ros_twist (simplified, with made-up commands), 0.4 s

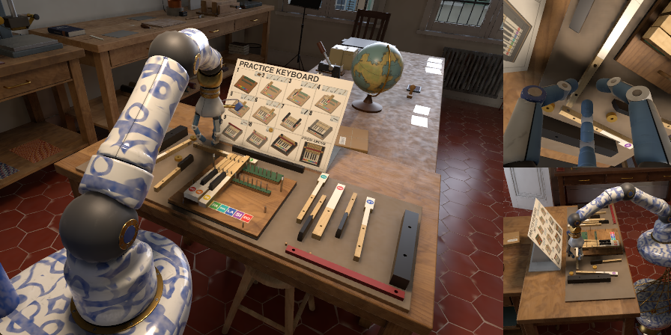R 621 176 67, 0 0 -100, -100 -1 0, 29, tips 0 -23 147, 20 12 147, -19 11 146. Base. Camera -172 -371 585, 75 37 -55, 47 -88 5

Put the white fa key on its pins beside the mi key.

twist: {linear: {x: -0.003, y: 0.004, z: -0.026}, angular: {x: 0.00, y: 0.00, z: 0.00}}
gripper: {position: 0.029}
thumb: {thumb_x: 0.000, thumb_y: 0.000, thumb_z: 0.000}
index: {index_x: 0.000, index_y: 0.000, index_z: 0.000}
middle: {middle_x: 0.000, middle_y: 0.000, middle_z: 0.000}
cmd_vel: {linear: {x: 0.000, y: 0.000}, angular: {z: 0.000}}
